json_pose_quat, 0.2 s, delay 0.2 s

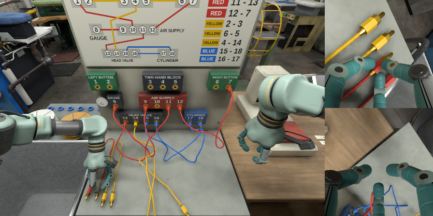R 404 -292 1100, 5 -13 -99, -34 93 -14, 27, tips 0 -21 146, 19 10 146, -19 10 146. L 377 249 897, -59 0 -81, -81 0 59, 13, tips 0 13 146, 14 -7 146, -14 -7 146. Base. Head 0 40. Camera 111 -1 1533, 76 0 -65, 0 -100 0
{"right": {"position": [0.404, -0.292, 1.100], "rotation": [0.014, -0.172, 0.983, -0.070], "gripper": 0.027, "thumb": [0.000, -0.021, 0.146], "index": [0.019, 0.010, 0.146], "middle": [-0.019, 0.010, 0.146]}, "left": {"position": [0.377, 0.249, 0.897], "rotation": [0.221, 0.672, -0.672, -0.219], "gripper": 0.013, "thumb": [0.000, 0.013, 0.146], "index": [0.014, -0.007, 0.146], "middle": [-0.014, -0.007, 0.146]}, "base": [0.000, 0.000, 0.000], "head": [0.002, 0.703]}

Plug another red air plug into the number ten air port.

{"right": {"position": [0.405, -0.291, 1.100], "index": [0.019, 0.011, 0.146], "middle": [-0.019, 0.010, 0.147]}, "left": {"position": [0.377, 0.249, 0.902], "gripper": 0.000, "thumb": [0.000, 0.008, 0.144], "index": [0.007, -0.004, 0.143], "middle": [-0.007, -0.004, 0.143]}}
